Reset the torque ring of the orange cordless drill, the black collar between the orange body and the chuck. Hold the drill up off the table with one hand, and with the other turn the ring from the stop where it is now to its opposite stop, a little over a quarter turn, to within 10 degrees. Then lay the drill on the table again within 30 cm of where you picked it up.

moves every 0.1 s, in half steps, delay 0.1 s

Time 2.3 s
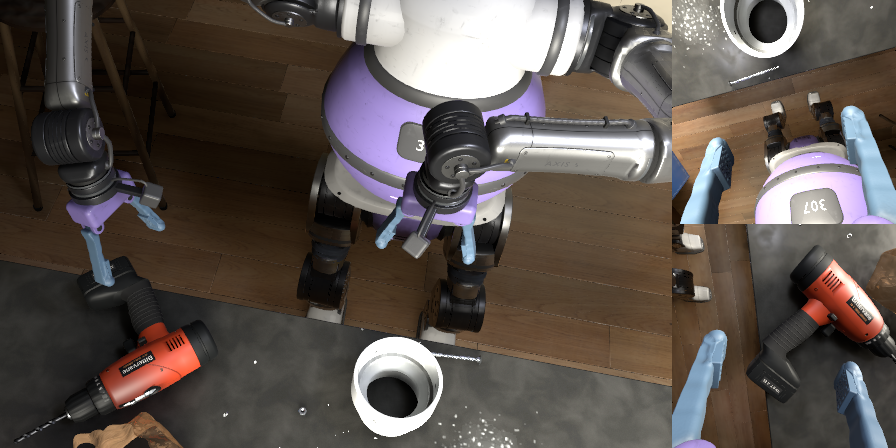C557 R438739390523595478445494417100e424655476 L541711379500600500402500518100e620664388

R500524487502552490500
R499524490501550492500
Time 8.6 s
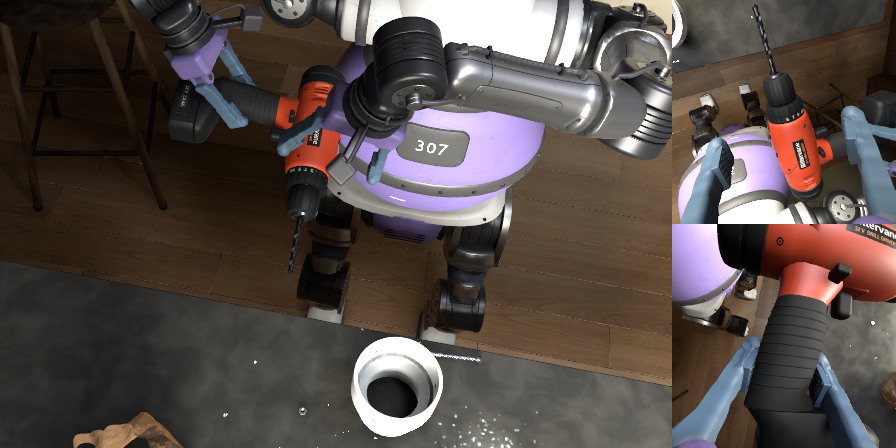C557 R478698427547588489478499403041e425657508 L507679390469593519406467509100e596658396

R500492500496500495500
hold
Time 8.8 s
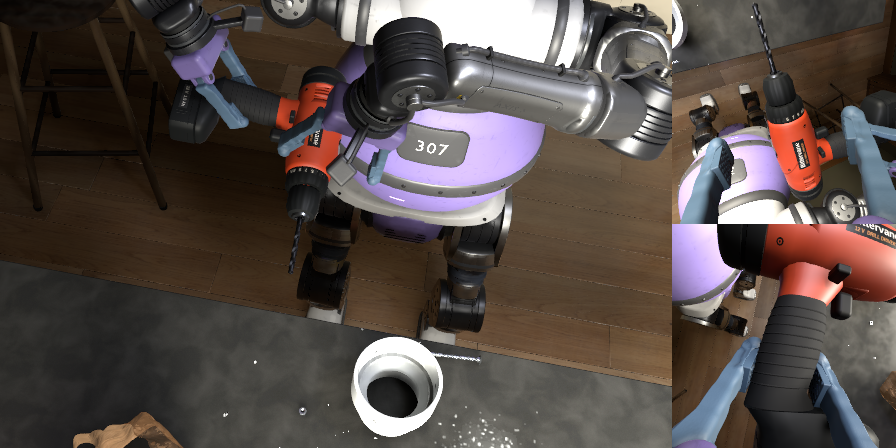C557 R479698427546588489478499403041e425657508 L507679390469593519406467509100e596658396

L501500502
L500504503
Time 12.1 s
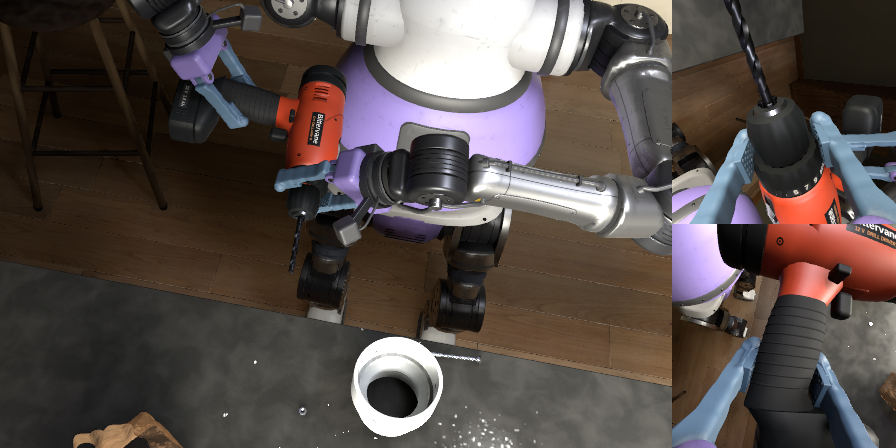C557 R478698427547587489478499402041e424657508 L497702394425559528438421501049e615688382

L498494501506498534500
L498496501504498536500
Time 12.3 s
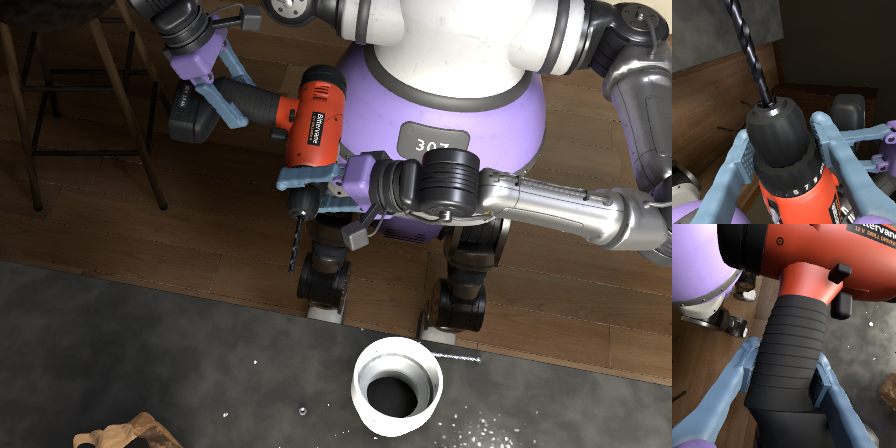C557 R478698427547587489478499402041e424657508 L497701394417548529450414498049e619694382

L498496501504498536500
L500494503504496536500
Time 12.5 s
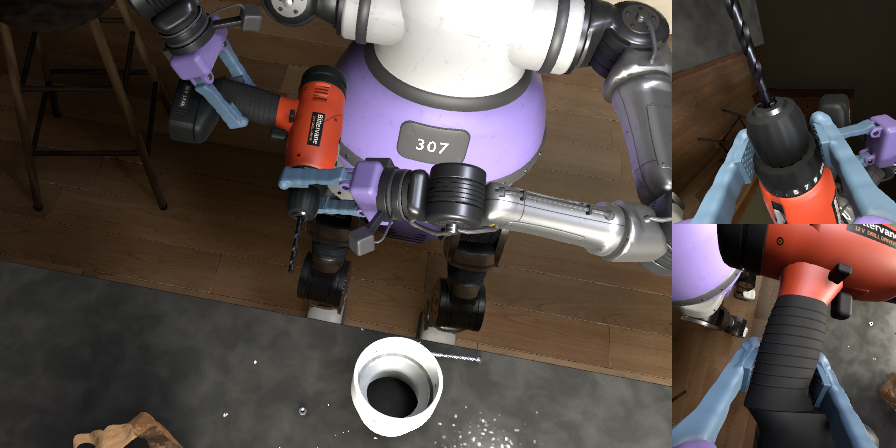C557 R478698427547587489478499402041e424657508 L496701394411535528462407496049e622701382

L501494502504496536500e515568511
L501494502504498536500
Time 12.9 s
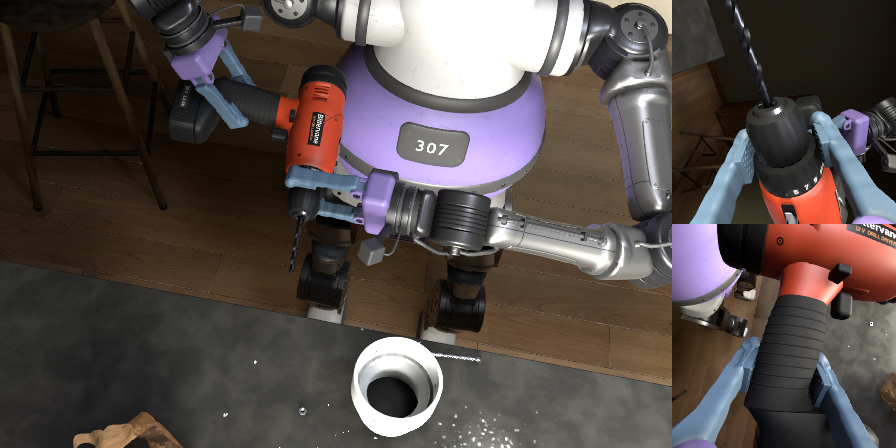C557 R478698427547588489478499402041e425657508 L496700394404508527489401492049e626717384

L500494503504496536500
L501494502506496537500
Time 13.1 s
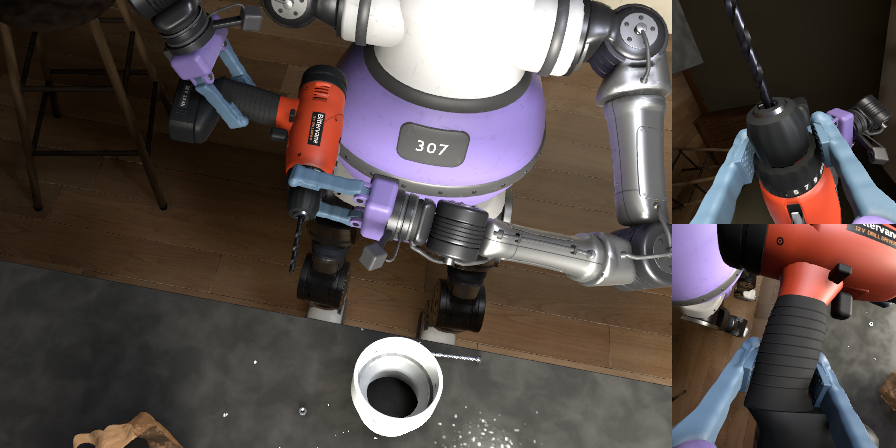C557 R478698427547587489478499402041e425657508 L496699394404494526503401490049e625727388

L500494500507496536500
L500496500506496534500
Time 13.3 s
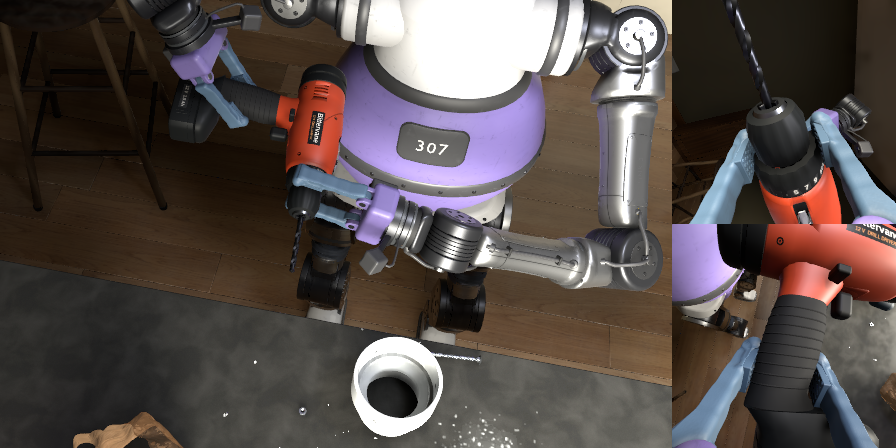C557 R478698427547587489478500402041e424657508 L496698394405480524518402488049e622739394

L501494502506496534500
L501494502505496533500
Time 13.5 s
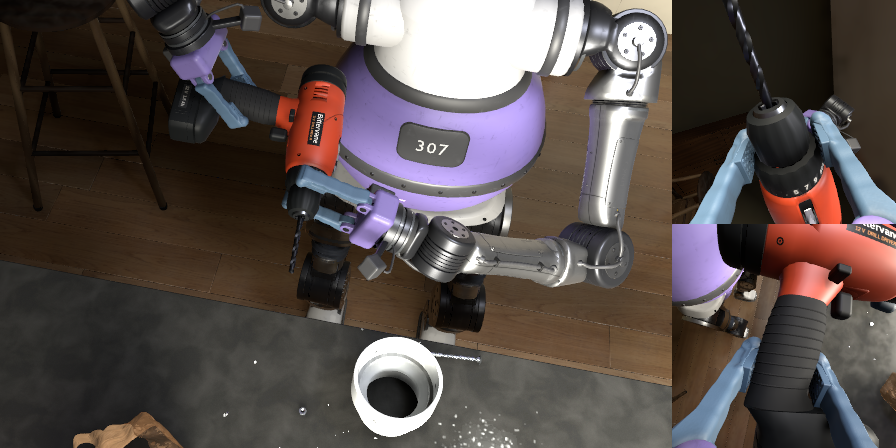C557 R478698427547587489478500402041e424657508 L496698394408467522531406487049e616750402

L503496500506496529500
L503496500504498523500
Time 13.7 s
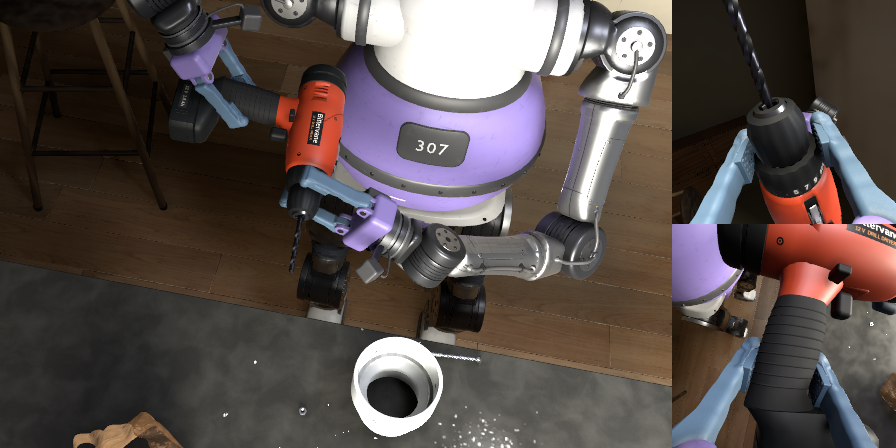C557 R478698427547587489478499402041e424657508 L497697394413455521542411486049e610758411

L501498502503498516500
L501496502504498510500
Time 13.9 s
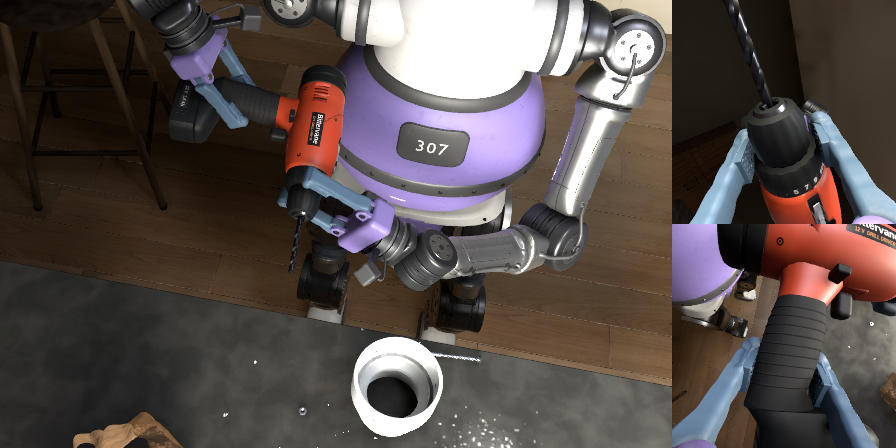C557 R478698427547588489478499402041e424657508 L497697394416449519549414485049e606762418

hold
L501496502502500506500
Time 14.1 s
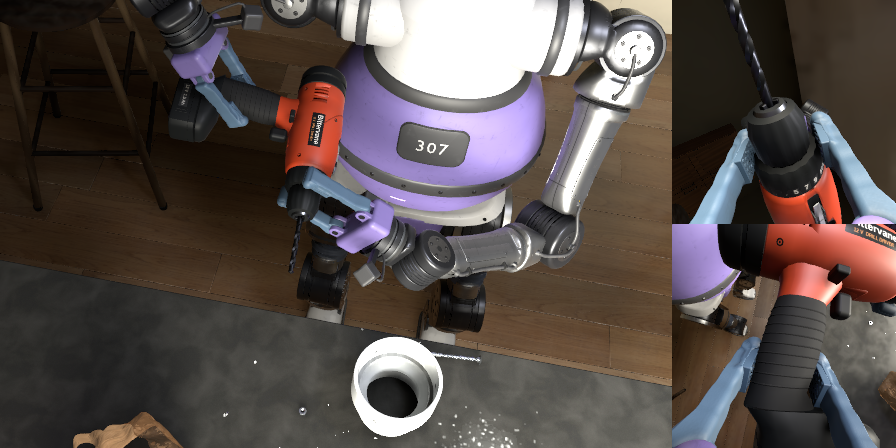C557 R478698427546588488478499402041e425657508 L497698394417448518550415485049e604763420

L501496502
L501496502502502506540
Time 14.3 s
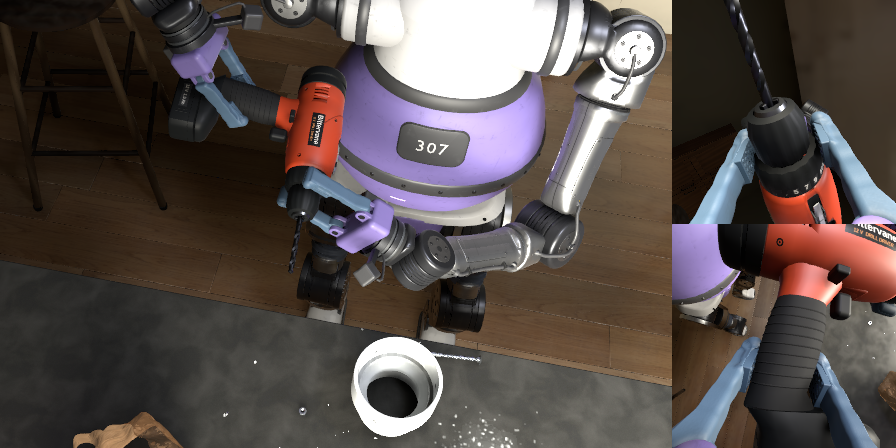C557 R478698427546588488478498402041e425657508 L497698394417448518550415485049e604763420

L504496502502502506540
L504498502501500504540
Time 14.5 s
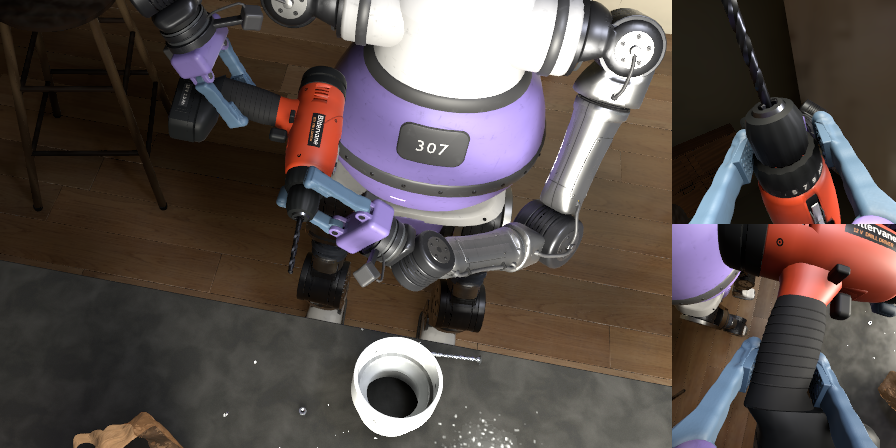C557 R478698427547588488478499403041e425657508 L497697394417447519551415485062e604763420

L503502500501500502526
hold
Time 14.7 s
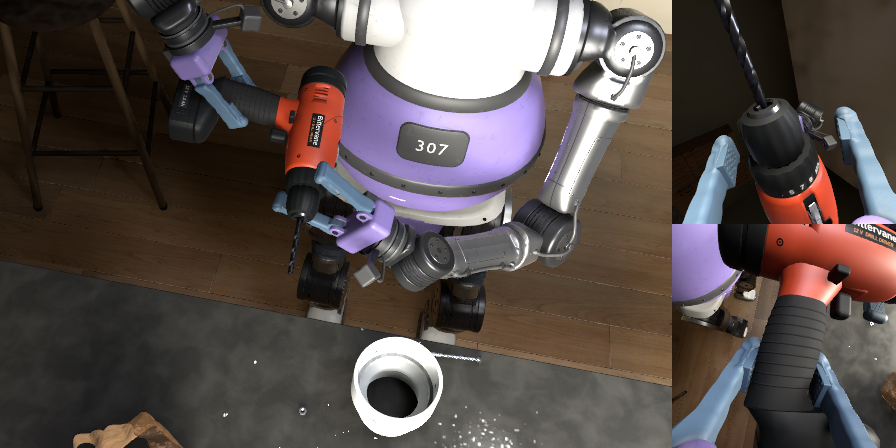C557 R478698427547587489478499403041e424657508 L497697394418446519552416485090e604763421

L507506499
L517510498
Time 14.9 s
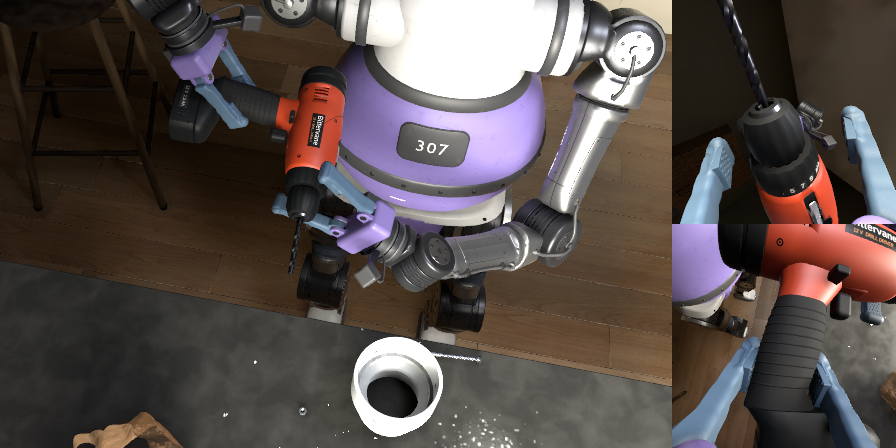C557 R478698427547587489478499403041e424657508 L497697394418446519552416484099e604763421

L537522494e532514507
L559538489e550520515
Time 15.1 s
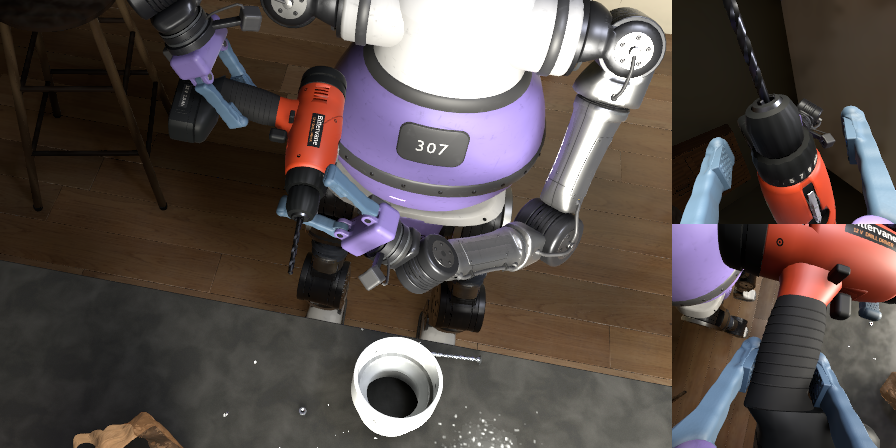C557 R478698427547587489478499403041e424657508 L500699393418446519552416484099e605764422

R496492493495502497500 L572546483e555522524
R484494482495506497500 L573548484e553520528
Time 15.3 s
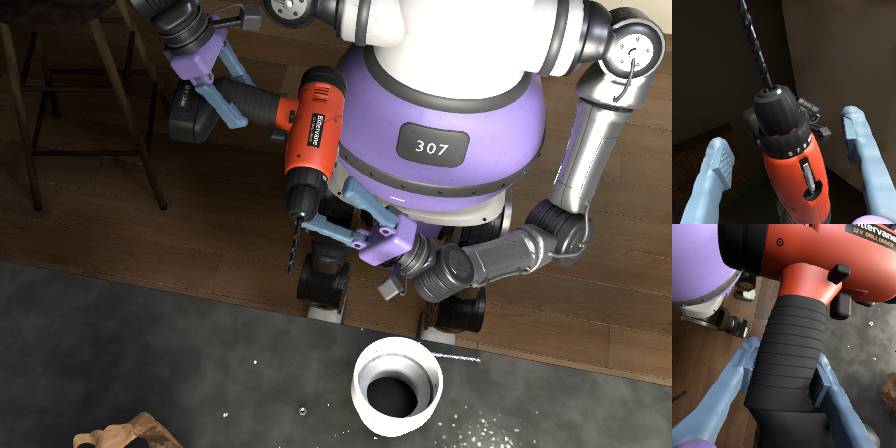C557 R478698427547587488478499403041e424657508 L507704391418446518552416484099e611766423

R471496469496512495500 L560540487e544516523
R463496460495516494500 L540526492e529510515
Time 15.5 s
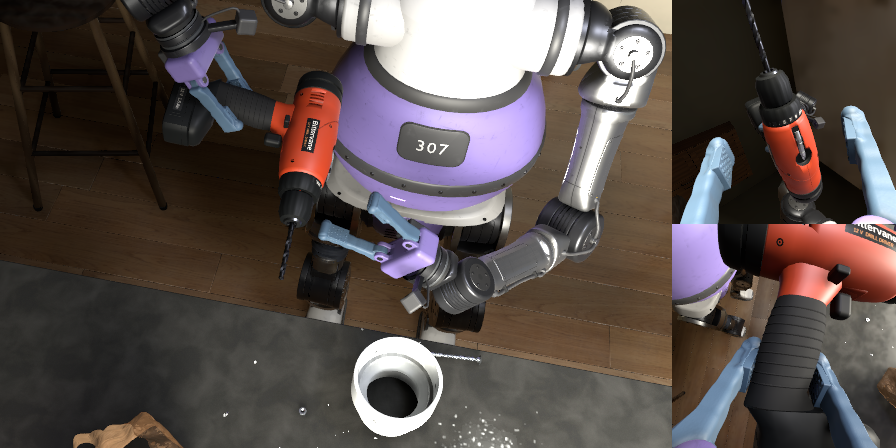C557 R476698424547587487475499403041e424657508 L515709390418446518552416484099e617769426

R455502451495518494500 L523514496
R449508444493522495500
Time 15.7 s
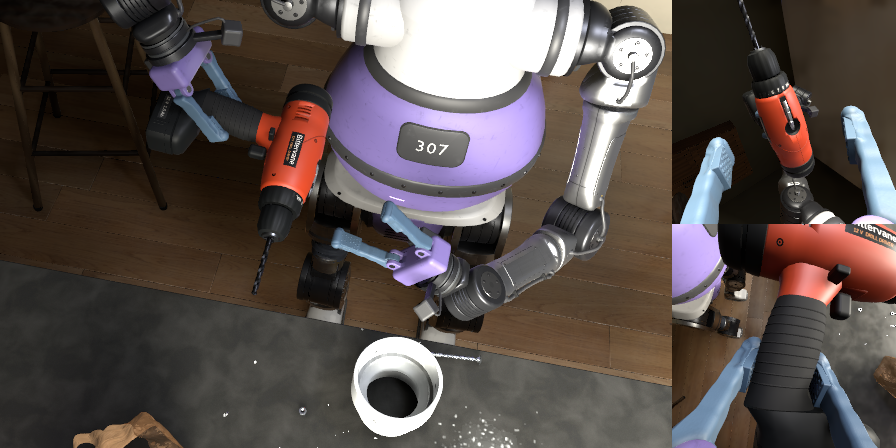C557 R472699419547587483468499405041e424657506 L519712389418446518552416484099e620770428

R442520436495528497500
R438530432493530495500e502488469
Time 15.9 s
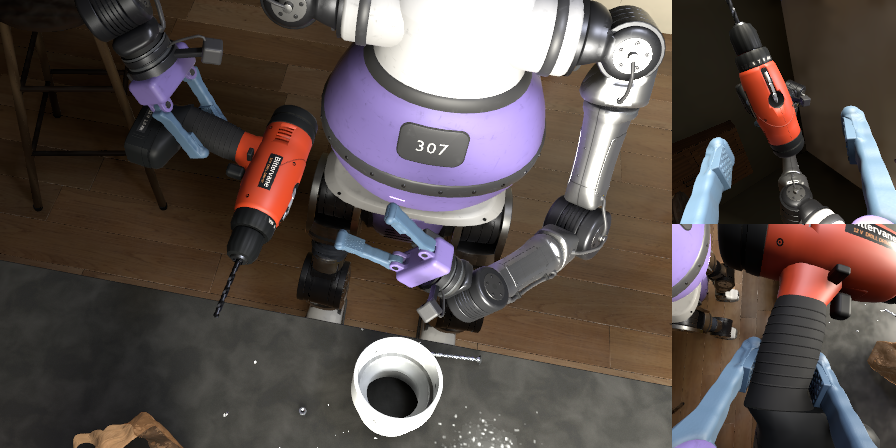C557 R465701413545586478459499409041e424656504 L520712389418446518552416484099e621770428

R437542433493532495500e499494469
R440550436492534497500e493510467
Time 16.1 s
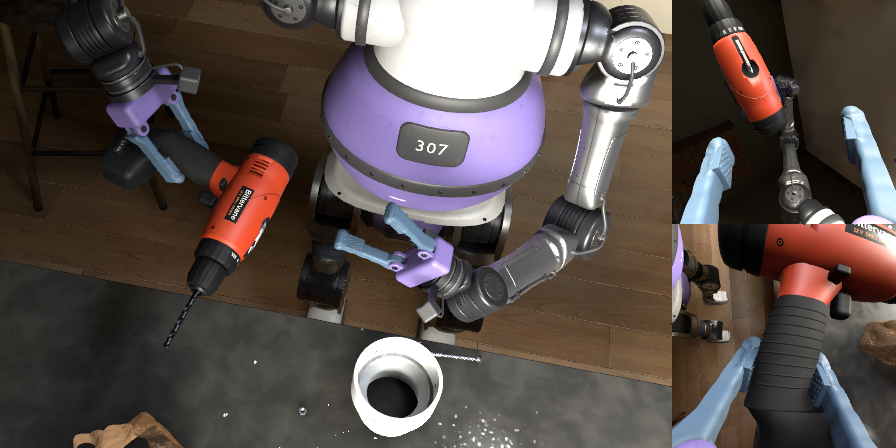C557 R458706405543586473448499414041e424654500 L519712389418446519552416484099e621770428

R446562444492532497500e490516467
R453568448492532497500e490516467
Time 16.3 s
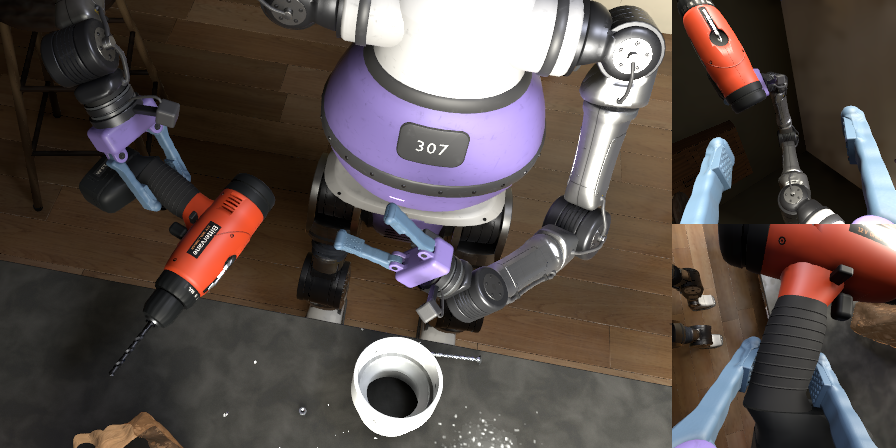C557 R452714398540586467437499422042e424654496 L519712389418446518552416484099e621770428

R459576456492532497500e490516467
R465582462490530498500e490518467
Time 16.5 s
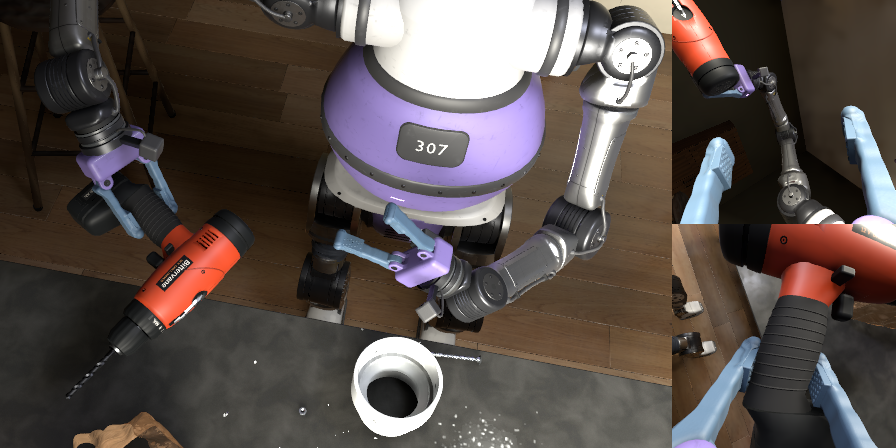C557 R446723392536585462428500431042e423655492 L519712389418446518552416484099e621770428

R471586470490530498500e491520465
R475588474492528499500e493520458
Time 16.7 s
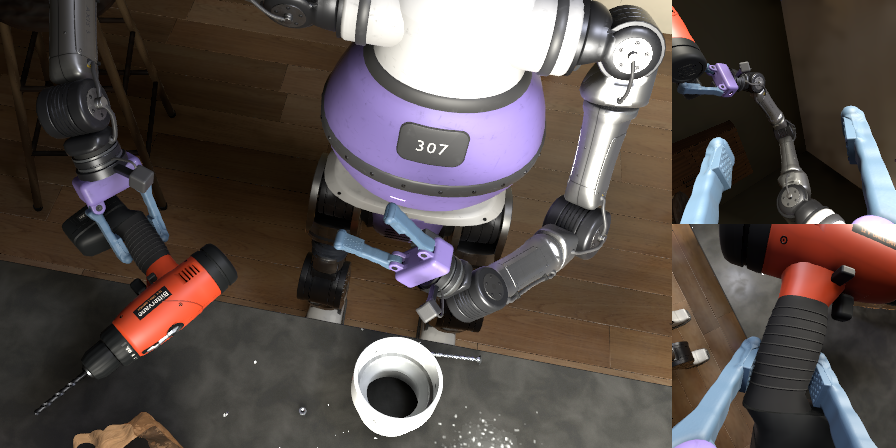C557 R443734388532585457420500440042e422656487 L519712389418446518552416484099e621770428

R480588480492524499500e495522454
R487586485492520499500e495524454
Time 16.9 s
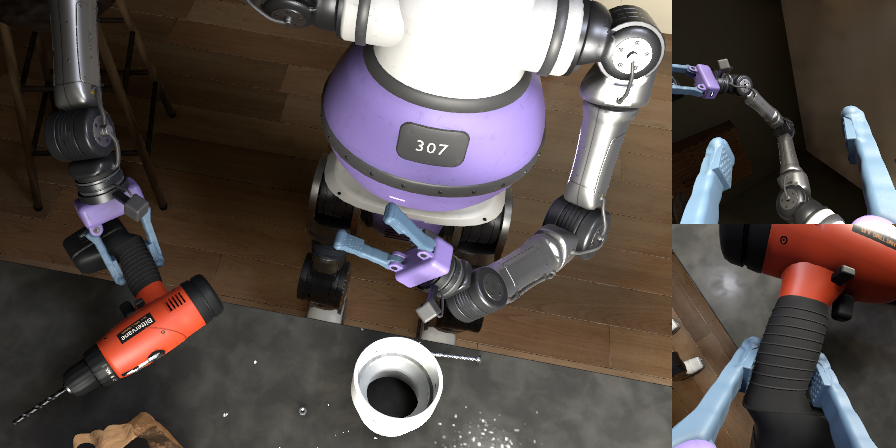C557 R440745385527584454414500449042e422657481 L519712389418446518552416484099e621770428

R491578492493514498500e493532458
R495568494e490540467
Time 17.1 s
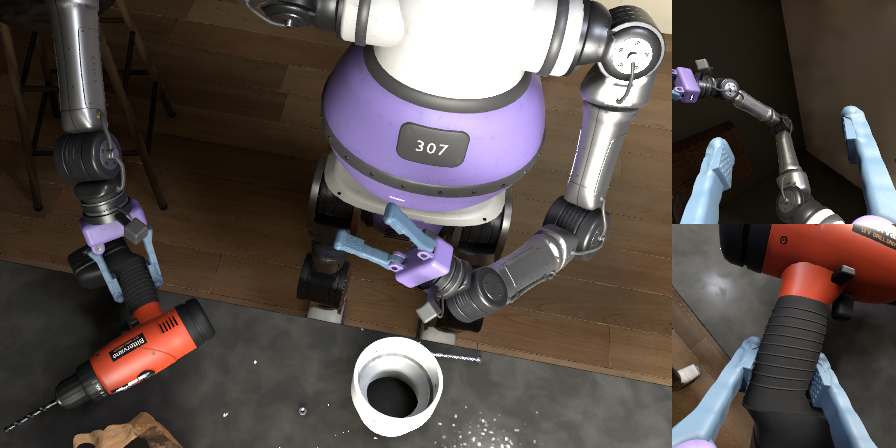C557 R438756383524584451410500456042e422659475 L519712389418446518552416484099e621770428

R499556496e489540478
R502544499e491534484
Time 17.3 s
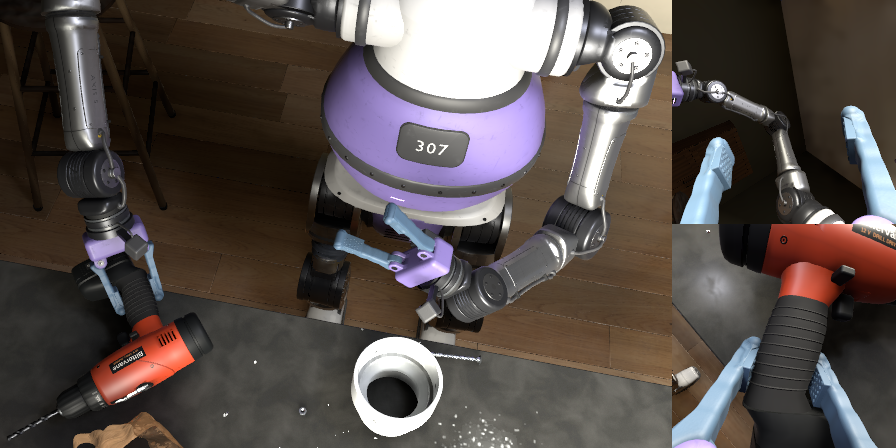C557 R437764383524584451410501457042e421664471 L519712389418446518552416484099e621770428

R501530502e492528491
R501518502e493522498
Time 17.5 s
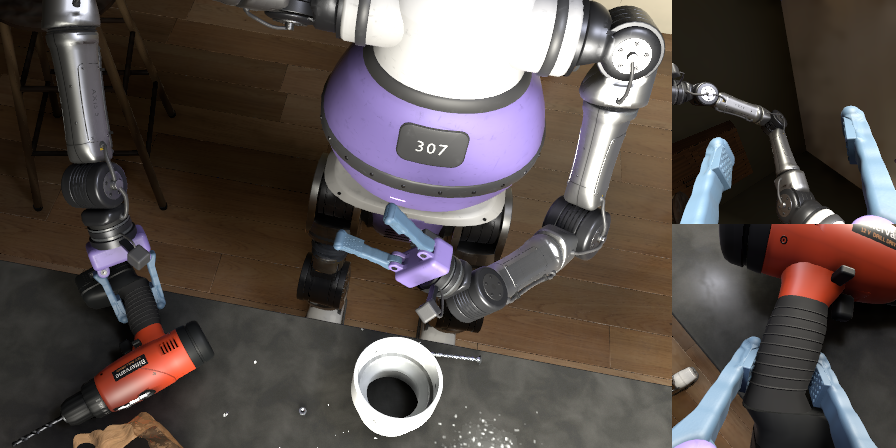C557 R437770383524584451410501457042e420667468 L519712389418446518552416484099e621770428

R501510502e496514498
Re500504497
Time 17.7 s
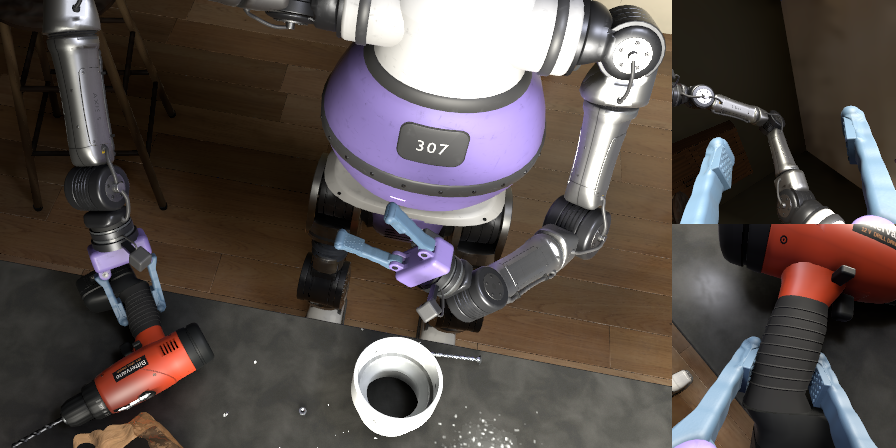C557 R437771382523583449410498457042e419669468 L519712389418446519552416484099e621770428

R503504503e497512503
Re494512502
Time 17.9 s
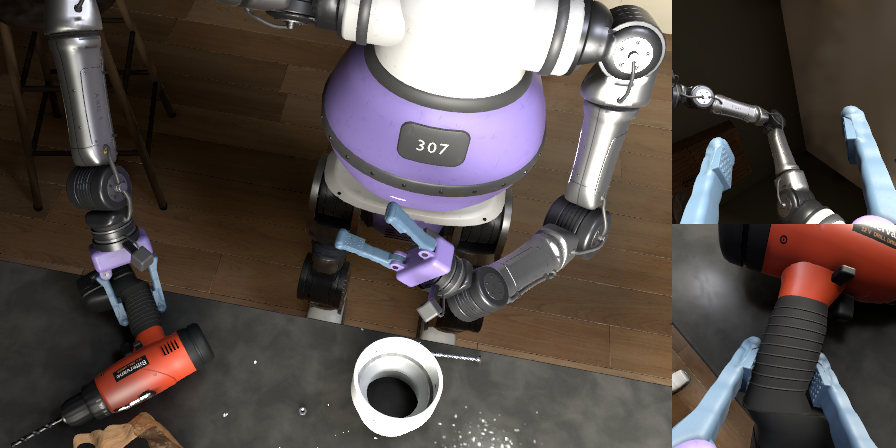C557 R437771382522583448410497457042e420669467 L520712389418446519552416484099e621770429

Re496512501
Re496512501
Re496512501
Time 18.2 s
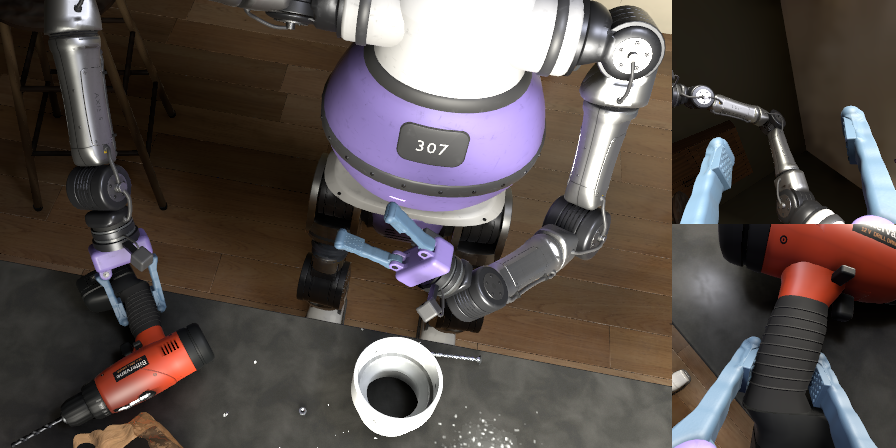C557 R437771382522583448410497457042e420669467 L520712389418446519552416484099e621770428

Re496512501 L499500498
Re496512501
Re496512501 L499500498
Re496512501
Re496512501
hold
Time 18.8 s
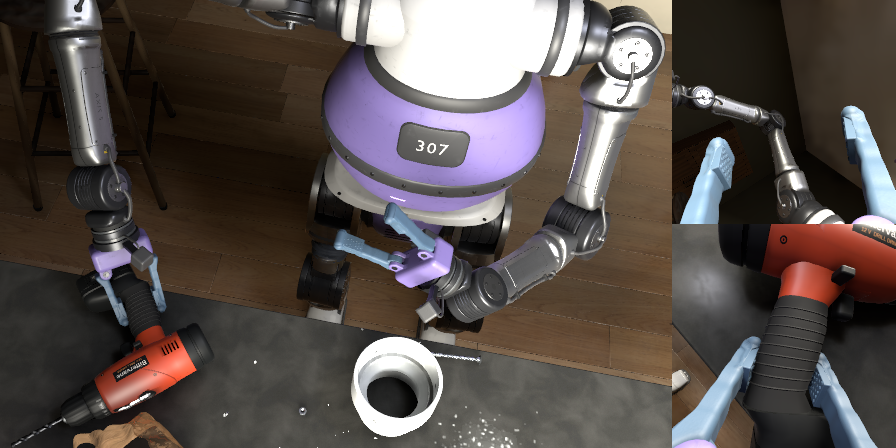C557 R437771382522583448410497457042e420669467 L519712389418446519552416484099e621770428

hold
R501508502504500502540
R503506503504500502540
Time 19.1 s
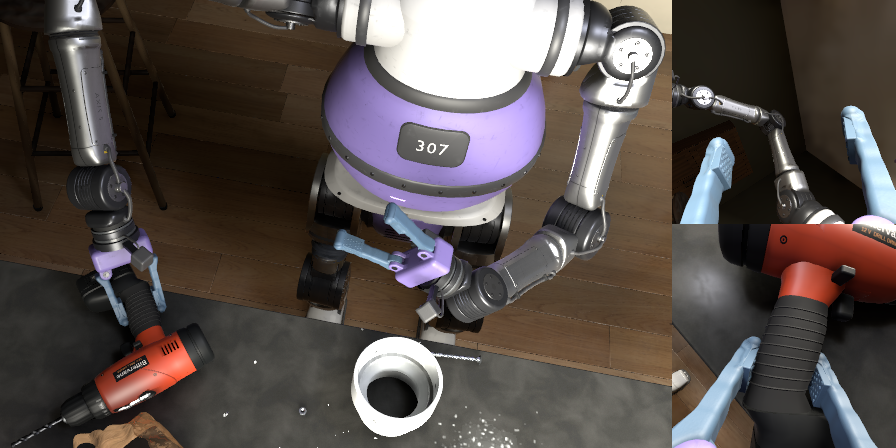C557 R437771382522583448410497457042e420669467 L519712389418446519552416484099e621770428

R501502502504498499540
R500496500502498499539
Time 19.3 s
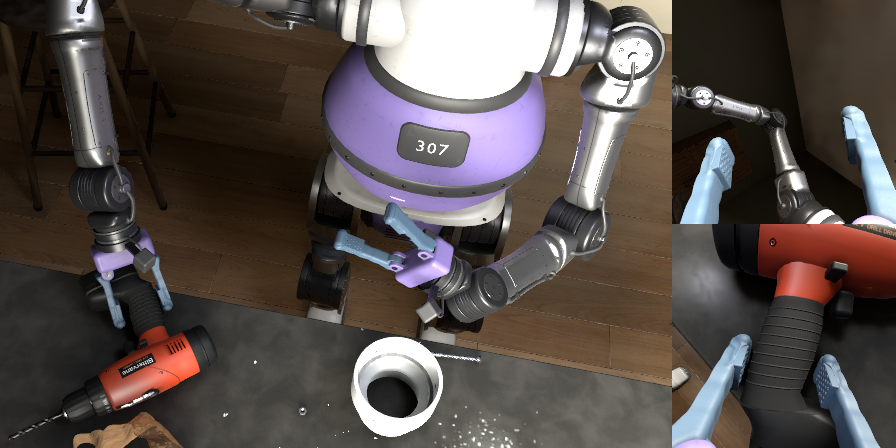C557 R438772383521584450410497457074e421667465 L519712389418446519552416484099e621770428

R500490503
R498480507
